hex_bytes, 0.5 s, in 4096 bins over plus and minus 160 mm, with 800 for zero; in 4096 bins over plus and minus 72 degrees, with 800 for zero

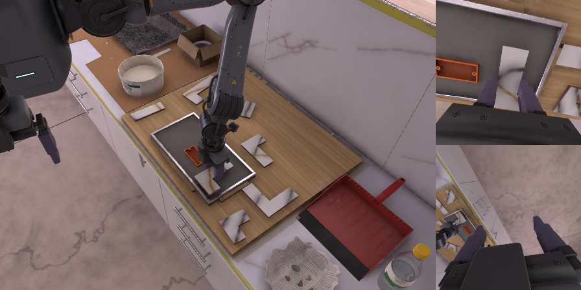R -335 490 384, 0 100 0, -92 0 -40, 94. L -13 912 686, 0 100 0, 59 0 -81, 39. Base. Camera 975, 0 76 66, 100 0 0

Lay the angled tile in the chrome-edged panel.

8008008008008008000007F8800849800800800B0D800800800
